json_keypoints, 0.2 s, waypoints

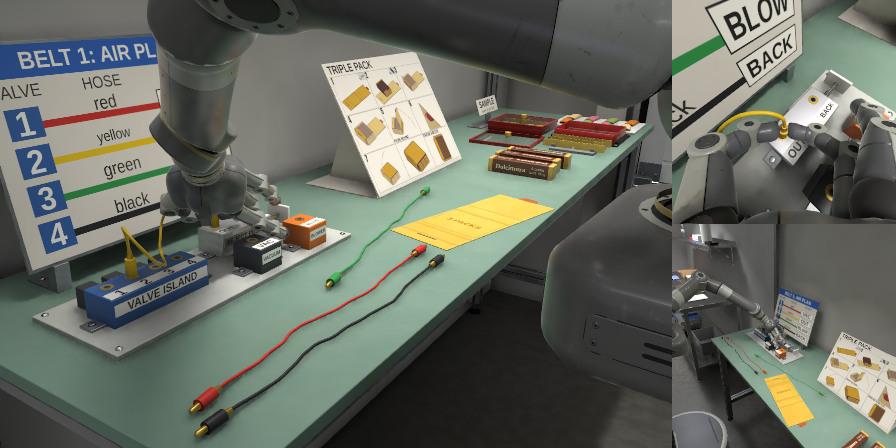R 773 -69 64, 52 -55 -66, -73 -68 0, 7, tips 0 -17 157, 30 95 176, 0 13 159, -30 107 171. Camera 14 598 406, 57 -75 -34, -79 -61 1
{"arm": {"points": [710.9, -2.9, 142.3, 782.6, -59.9, 63.7, 763.2, -78.0, 63.7], "thumb": [0.0, -16.6, 156.9], "index": [30.3, 94.7, 175.8], "middle": [0.0, 13.2, 159.1], "ring": [-30.3, 106.7, 171.2]}}

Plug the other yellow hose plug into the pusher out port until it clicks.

{"arm": {"points": [710.3, -3.4, 141.3, 779.5, -62.6, 62.5, 764.9, -76.3, 62.5], "thumb": [0.0, -19.6, 156.9], "index": [30.3, 116.7, 163.8], "middle": [0.0, 15.2, 158.1], "ring": [-30.3, 117.7, 162.2]}}
